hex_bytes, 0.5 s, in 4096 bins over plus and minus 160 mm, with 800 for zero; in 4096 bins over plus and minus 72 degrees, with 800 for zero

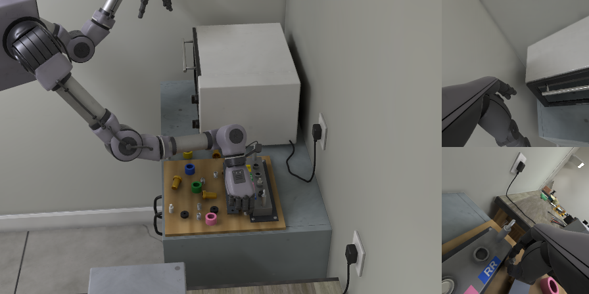R 66 1331 1491, -1 100 0, 25 0 -97, 1, tips 14 34 124, 21 58 125, 5 44 72, -11 40 64, -27 37 58. L -241 1026 2212, 0 100 0, -82 0 -57, 96, tips 15 12 123, 26 -105 124, 5 -106 125, -16 -106 122, -40 -102 103. Base. Camera 1354, 0 59 80, 100 0 0

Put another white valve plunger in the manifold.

8867B057A800800800FFF8008008008007EC7FE8008017D27FF8017D27FF8007DB800800800800800800000800800800800800800800800800800800800800800800800800800
